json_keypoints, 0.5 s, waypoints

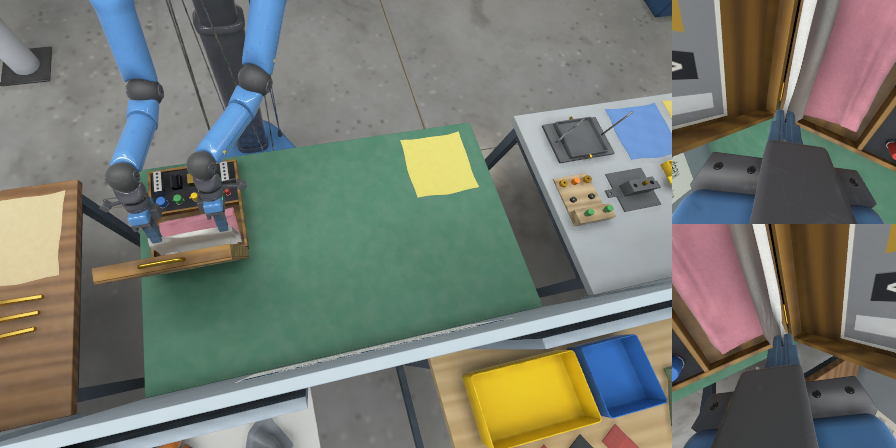R 638 -273 121, 47 1 -88, 88 2 47, 3. L 635 -73 121, 47 1 -88, -88 -2 -47, 3. Base. Camera 1043 128 1166, -32 13 -94, 19 98 7
{"right": {"points": [581.9, -273.7, 227.2, 628.0, -272.8, 115.8, 647.9, -272.3, 126.3]}, "left": {"points": [578.8, -74.3, 227.1, 624.9, -73.6, 115.7, 644.9, -73.2, 126.3]}, "base": [0.0, 0.0, 0.000]}

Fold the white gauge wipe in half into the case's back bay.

{"right": {"points": [557.7, -273.9, 204.9, 602.8, -273.1, 93.0, 624.9, -272.5, 104.7]}, "left": {"points": [554.3, -74.3, 204.9, 599.2, -73.6, 92.9, 621.5, -73.1, 104.8]}, "base": [0.0, -0.1, 0.000]}
